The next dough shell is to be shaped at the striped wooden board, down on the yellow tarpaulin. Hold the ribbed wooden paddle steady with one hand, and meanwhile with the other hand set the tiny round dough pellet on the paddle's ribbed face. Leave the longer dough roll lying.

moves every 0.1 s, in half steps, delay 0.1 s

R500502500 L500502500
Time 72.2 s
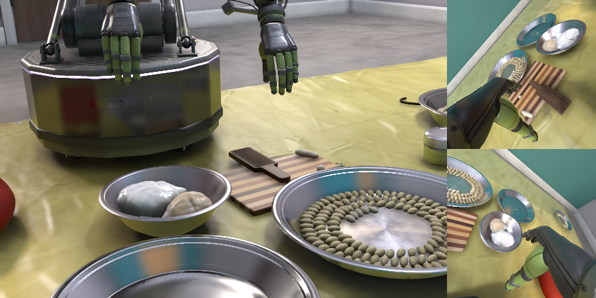C520 R452554525501600500513500401096t515488623i521606624m504606625r487607622l472604602e381502588 L524573565499600500487500599096t515512623i521394624m504394625r487393622l472396602e527478648

Lt507496501i500497499m500499500
Lt537474501i501491496m500491499r500496499
Lt558443487i503475486m500478495r499487495l497496497
R499504498 Lt551417467i505469479m500461482r497472485l494491493
Lt512411453i505470475m500464479r495469480l490484486
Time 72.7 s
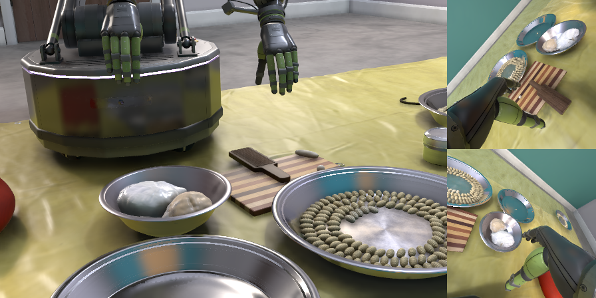C520 R452554525501600500513500401096t515488623i521606624m504606625r487607622l472604602e381502588 L524573565499600500487500599090t550490624i522386621m504384624r487389620l472395602e527478648

Lt487436463m500480487l491484485
Lt480467480i501494493m501491492r498488489l493487486
Lt486487492i500497496m501496496l497494493
Lt492495498l498496495
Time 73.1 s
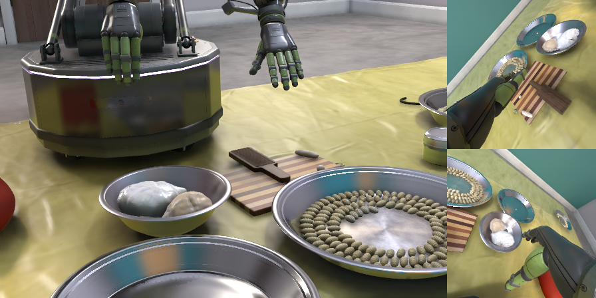C520 R452554525501600500513500401096t515488623i521606624m504606625r487607622l472604602e381502588 L524573565499600500487500599032t564401577i526359600m504350606r483358600l462380590e527478648

R502500499502502499500 L497506499503498501500m500498498r500499499l499498497
R501496497503502496500 L496514500504496500500
R504492495505506493500 L496526502508490503500t499499499l499498497
R503488494509510491500 L496536505516484505500
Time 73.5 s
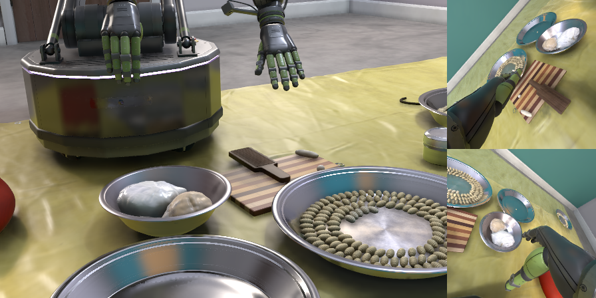C520 R452554525502600501512501401096t515488623i521606624m504606625r487607622l472604602e381502588 L524574565499600502485498599028t556397575i526359601m505346602r483355598l461379588e526479647

R506486495511514487500 L493542504521478505500t500500499l499497497
R505486493513516486500e507498492 L492540502522476507500
R505486493513516486500e499498480 L493538504522476507500l500498497
R504486491513516486500e497498481 L496538505522478507500
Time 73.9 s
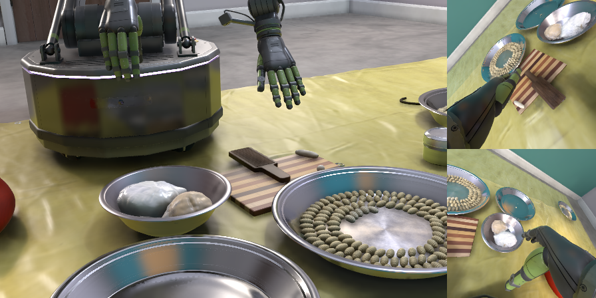C520 R454550524511599509503508400096t515488623i521606624m504606625r487607622l472604602e383502587 L522582566493599515471484594028t556396574i526359601m505346602r483355598l460377586e522485642

R503488494515516485500 L493540504522478507500t500500501l500501500
R503486494514516484500e503498492 L495542503521478505500
R505486493512516485500e495498482 L493538504516482505500l500500501
R504486491511516487500e492498475 L495528503511488503500
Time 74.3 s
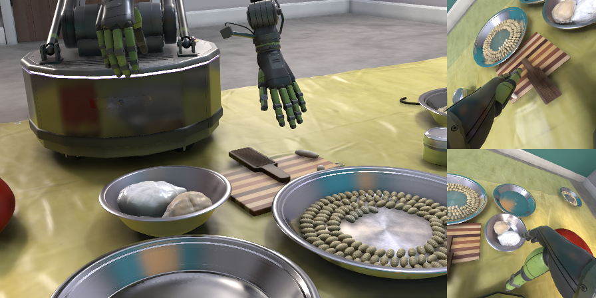C520 R455547523523596517493519402096t515488623i521606624m504606625r487607622l472604602e383501584 L520591568484595529457467584028t556396574i526359601m505346602r483355598l460378585e518491635

R503488494509512491500e492498475 L496516502
R503492496506506495500e493496481 Ll500500499
R503496496504502495500e495496487 L500502500500500500500l500501500
hold
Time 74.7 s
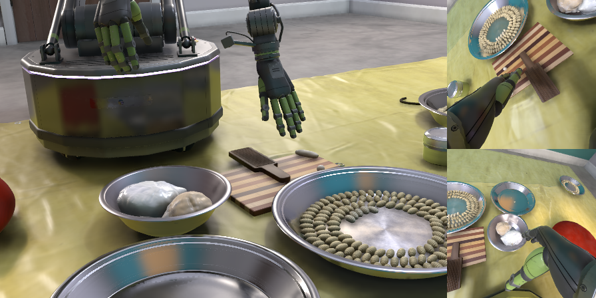C520 R457543522532593520486526405096t515488623i521606624m504606625r487607622l472604602e381501580 L519594569481593532453463580028t556396575i526359601m505346602r483355598l460377585e516493632

R500502500500500500500 Ll500501501
Ll500498497
hold
hold
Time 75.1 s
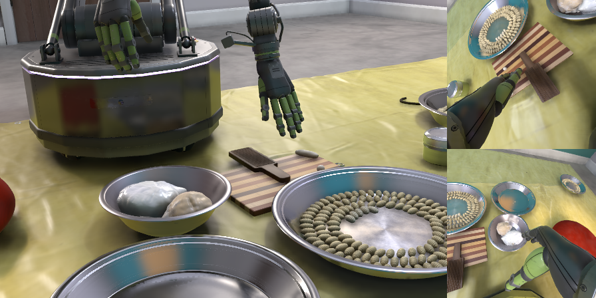C520 R457543522532592521485527405096t515488623i521606624m504606625r487607622l472604602e381501579 L519594569481593532453462580028t556396575i526359601m505346602r483355598l461380589e516493632

R499504498
R499506498 L502504499
hold
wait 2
R500510500e500506500 L500508500e501506502
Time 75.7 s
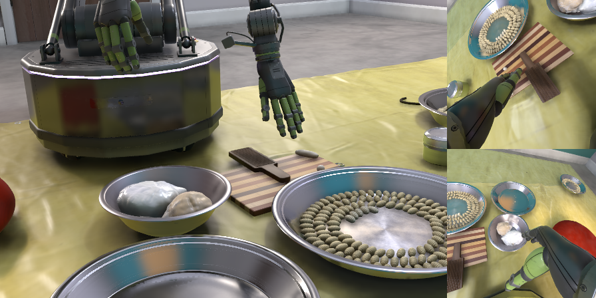C520 R457543522532592521485527405096t515488623i521606624m504606625r487607622l472604602e381501579 L520594569481593532453462580028t556396575i526359601m505346602r483355598l461380588e516493631

R500522500e500520500 L500522500e501518502
R498532501e500530500 L500532500e501530502
R497534499e500532500 L500532500e502530504
R499522498e502522499 L500522500e502520504
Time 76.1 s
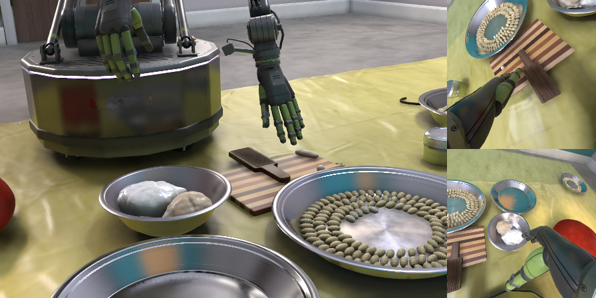C520 R457548522532592521485527405096t515488623i521606624m504606625r487607622l472604602e381504579 L520599569481593532453462580028t556396575i526359601m505346602r483355598l461380588e516496631

Re502508499 Le501506502
L500502500
hold
hold
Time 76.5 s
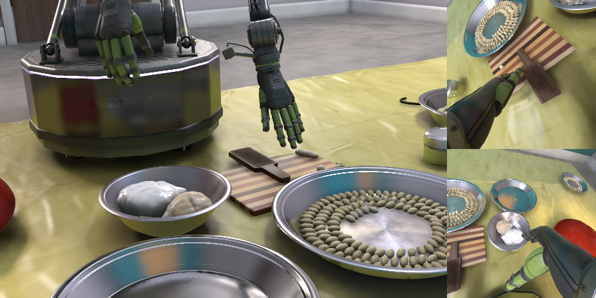C520 R457549522532592521486527405096t515488623i521606624m504606625r487607622l472604602e381507579 L520601569481593532453462580028t556396575i526359601m505346602r483355598l461380588e516499631

R500504500502502499500 L499512498
R502504499504504495500 L499524498
R503506496507508492500 L498536501
R502506495509512491500e495498491 L498544501
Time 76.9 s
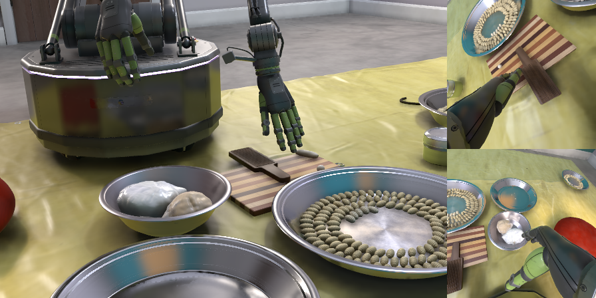C520 R457550522535591522484529406096t515488623i521606624m504606625r487607622l472604602e381507579 L520604569481593532453462580028t556396575i526359601m505346602r483355598l461380588e515500630

R502506495511514487500e488498481 L500540500
R502508495511514487500 L500532500
R502506495511514487500e493498490 L500526500
R503506496513514486500e487496484 L499526503
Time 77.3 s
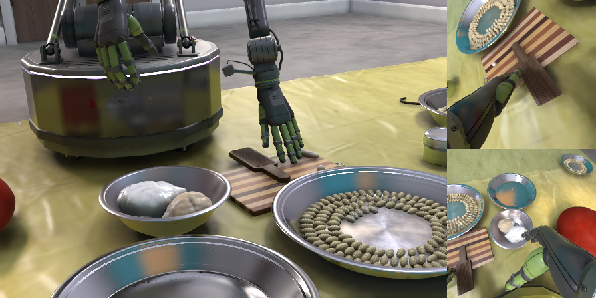C520 R458550521545586525477538410096t515488623i521606624m504606625r487607622l472604602e380507577 L519611568482593531453464581029t556396575i526359601m504345600r483355598l461380588e513502625

R502506495513516486500 L497522508
R501508497513516486500e489498492 L496516513
R501506497511514487500e484498486 L492514524m500506507
R500506496511514487500 L491512534i501498496m499507508
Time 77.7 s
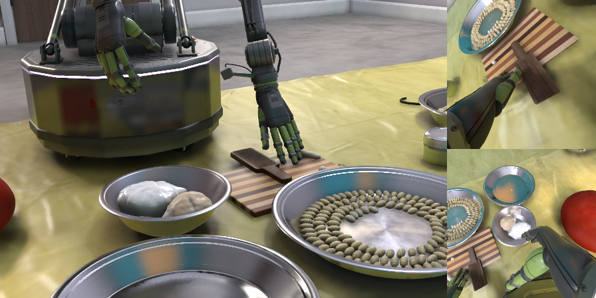C520 R459551520557578527472549417096t515488623i521606624m504606625r487607622l472604602e378506575 L519613569483594528453467582031t556396575i526358599m505341595r483355598l461380588e511503625

R503506496513514486500 L488510542i501498496r500499499
R501506497513514486500e491498496 L489510544i501498496
R501506497511516487500e483496489 L490510537m498509511
R500506496511516487500 L492508527i500499496m498510513r499501501
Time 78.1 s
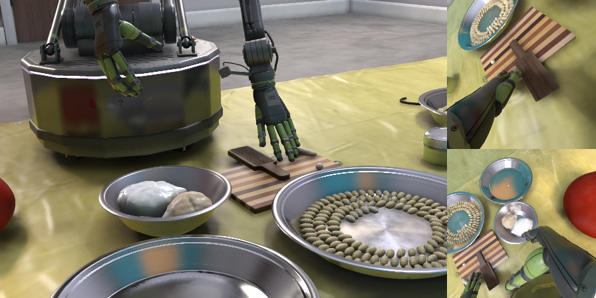C520 R460551520567569527469559426096t515488623i521606624m504606625r487607622l472604602e376506575 L518613575483594529453467582032t556396575i527357598m505340593r483354596l461379588e510502629

R503506496513514486500e488498495 L496500518i500499496m498511514r499501500
R502508499513514486500e482496491 L497488511m498512515r500501501
R501506497511514487500e487498498 L499472503i500500501m498512514r500501500
R501506497511514487500 L502460495505496502500i500501503m499512513
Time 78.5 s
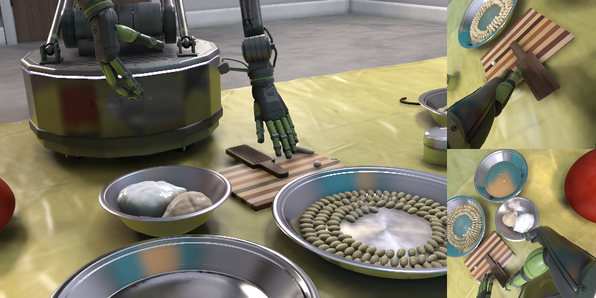C520 R461552519576560525467569435096t515488623i521606624m504606625r487607622l472604602e373506573 L517610577482594530453465581029t556396575i527356594m504347603r482355597l461379588e511501632

R501506497513516486500e490500503 L501462488504486498500i500502504m500503503l499498497
R500506500513516486500e484498495 L499472485502474495500i500501501m501495495r500499500
R499506498511514487500 L498482483498466492500
R502508499511514487500 L498488483497464490500i500499499m501494493
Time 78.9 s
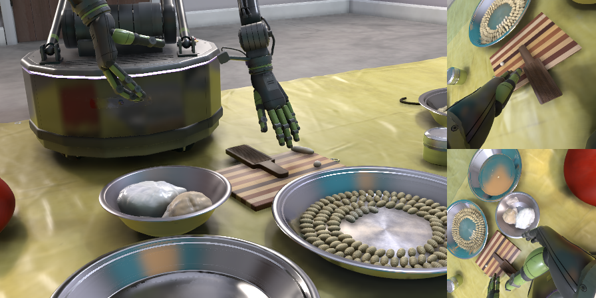C520 R461552519584549521468578446096t515488623i521606624m504606625r487607622l472604602e371505573 L517603574480594529442465573027t556396575i527357597m503351607r482354597l461380588e509500636

R502506499513514486500 L497494486499464489500r500500499
R502506499512514485500e490500503 L495496487499464489500r500501500e464510492
R501508497511516487500e483496493 L495498487497466490500e484506490
R502508499511516487500e488498499 L495500487497466490500e494506488
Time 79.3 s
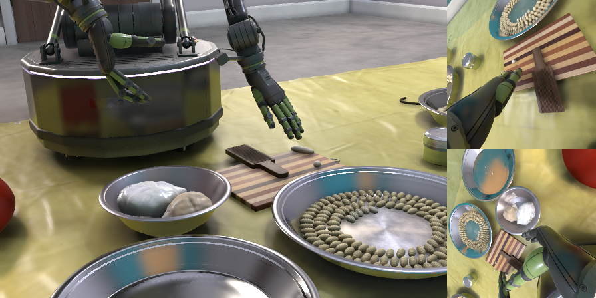C520 R462552519591539515471586457096t515488623i521606624m504606625r487607622l472604602e370506575 L516601571480596522421471555029t556396575i527356597m504347602r482355597l461380588e499503636

R502506499511514487500 L494502488497464490500e499506485
R502506499513514486500 L494502488497464490500e501506481
R504506498513514486500 L495500487498464492500e502506478
R504508498511516487500 L495500487498464492500e504506478
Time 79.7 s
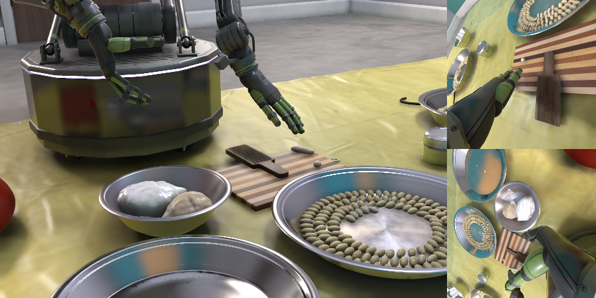C520 R463552518596528508476592468096t515488623i521606624m504606625r487607622l472604602e369506576 L515601568482597515408479532029t556396575i527356597m504347602r482356597l461380588e498504632

R502506499511516487500e496502509 L495502487497466490500e507506474
R502506499513514486500e488498499 L496502488497466490500e508506471
R504506498513514486500 L495500487497464490500e508506469
R504508498511514487500 L494502488498464492500e507506465
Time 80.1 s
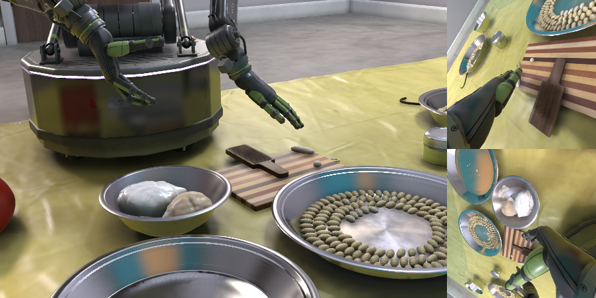C520 R463553517598518499482596480096t515488623i521606624m504606625r487607622l472604602e369506577 L514600565486599508401486507029t556396575i527356597m504347602r482356597l461380588e499506626

R504508500511514487500 L494502485498464492500e499506464
R504506498510516485500 L494502485497464490500e498506462
R504506500513516486500 L492502484497464490500e501504459
R504506500513514486500 L494500485500464491500e495504460
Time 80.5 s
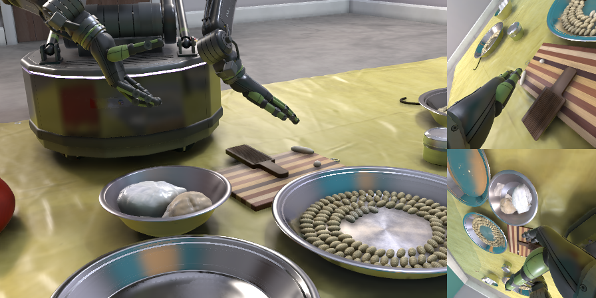C520 R464553517599508489490599490096t515488623i521606624m504606625r487607622l472604602e370507580 L513600562492600503402493480029t556396575i527356597m504347602r482356597l461380588e499507618

R505506497511514487500 L493500483498464492500e482506457
R504508498510512488500 L492502480497468490500
R504506498507508492500 L493502481498474492500
R504506498504506495500 L494502488500482496500
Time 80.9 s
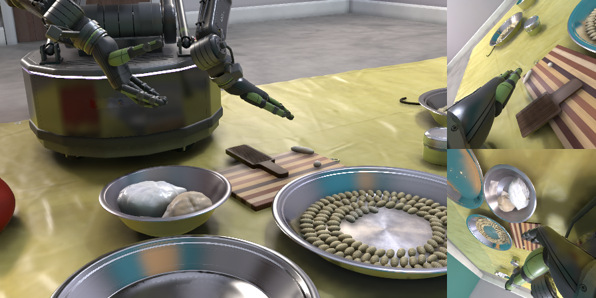C520 R465554516598501480499600499096t515488623i521606624m504606625r487607622l472604602e372508583 L512600558498600500410499456029t556396575i527356597m504347602r482356597l461380588e496508609

R502504499 L497502495
L498502496500498500500
hold
hold
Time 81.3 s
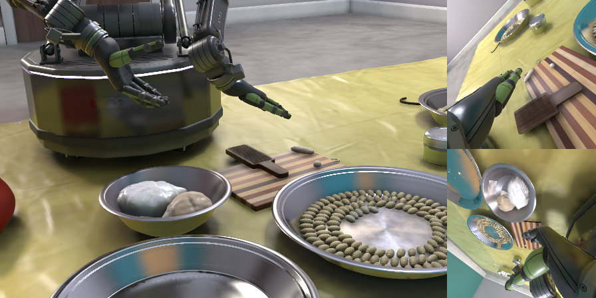C520 R466554516598500478500600500096t515488623i521606624m504606625r487607622l472604602e373508584 L511600556500600500413500450029t556396575i527356597m504347602r482356597l461380588e494508605

Lt503502500i499502502
Lt518518511i498510511m500506507r501502502l500501500
Lt521547529i496522520m500520516r502509509l501501501
Lt501576544i495530522m500531520r503518516l505505506
Lt458591540i496528517m500532515r504526518l508507507
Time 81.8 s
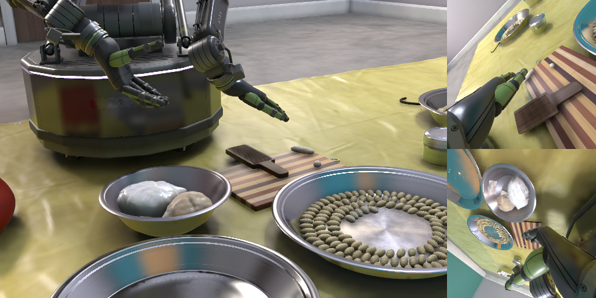C520 R466554516598500478500600500096t515488623i521606624m504606625r487607622l472604602e372508584 L511600556499600500413500450038t571412585i525365607m504354609r483358600l461382591e494508605

Lt446573523m500525509r503527515l509509508
Lt453543506i499508504m500515504r502519509
Lt475520497m500510501r501511504l503505504
Lt490508498l502504503
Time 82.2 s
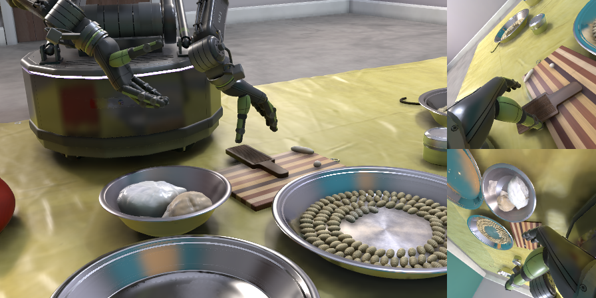C520 R466554516598500478500600500096t515488623i521606624m504606625r487607622l472604602e372508583 L511600556499600500413500450096t526504625i521393623m504389625r487388620l470392599e494508605

Lt496504499
L501508497t498493501i500505501m500511500r500511500l501509505
L503518496t499495501i500505501m500506500r500506500
L501532493t499492501i500504500m500506500r500506500l500503502
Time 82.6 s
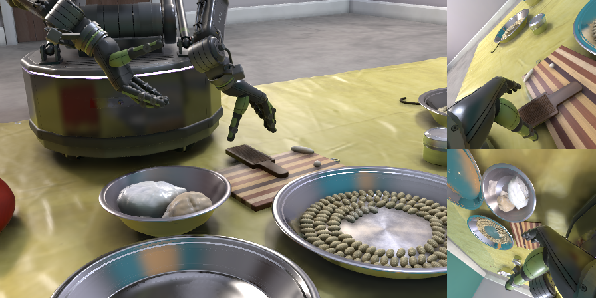C520 R466554516598500478500600500096t515488623i521606624m504606625r487607622l472604602e372508583 L512600556499600500413500450096t516510624i521397625m504396625r487395621l472397603e494508605

L501552488m500503500r500503500l500502501
L502556486499500498500
L501546488
L500534491t500498500i501493498
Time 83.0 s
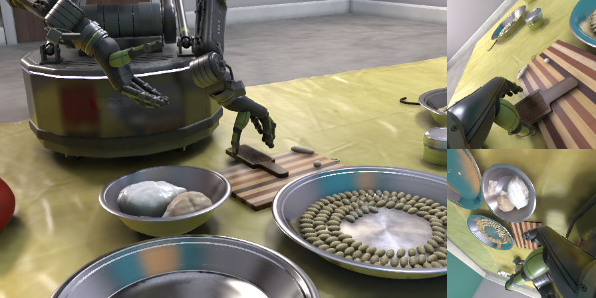C520 R466554516598500478500600500096t515488623i521606624m504606625r487607622l472604602e372508583 L512609554500600500413500450083t515502625i520405627m504403625r487402621l472403606e491507594

L500526496t500490501i500497499m500503500
L501518497t500501500i500496498m500501500
hold
Lt502502500
